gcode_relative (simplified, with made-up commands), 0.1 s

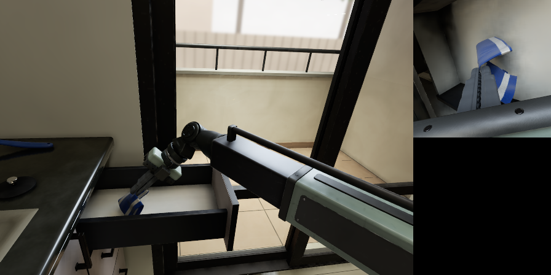R 58 818 780, -50 50 -71, 50 -50 -71, 2. Camera -273 330 1236, 74 52 -43, 59 -80 5

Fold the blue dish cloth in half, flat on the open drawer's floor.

G91 G1 X10.8 Y-9.4 Z-3.2 A-1.2 B-1.0 C0.0 S1.2
